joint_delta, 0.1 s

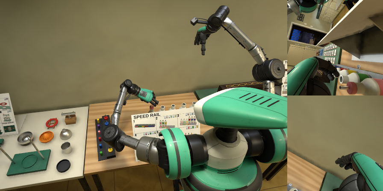R joints 137 17 -78 63 -94 106 -129, 496 -58 606, 0 0 -100, 100 -9 0, 96, tips 15 -12 123, 21 106 124, 4 106 125, -13 107 122, -28 104 102. L joints 64 51 -48 82 120 -89 -113, 513 192 225, 33 -43 -84, 65 75 -13, 44, tips 15 -17 124, 24 -76 125, 7 -76 125, -10 -40 65, -22 -39 59. Torso joints 281. Base. Camera -334 378 1049, 74 -12 -66, -16 -99 0

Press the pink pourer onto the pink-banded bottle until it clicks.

L536489475501466489599499t500500500i500499500m500500500r500500500l500500500 B500500500
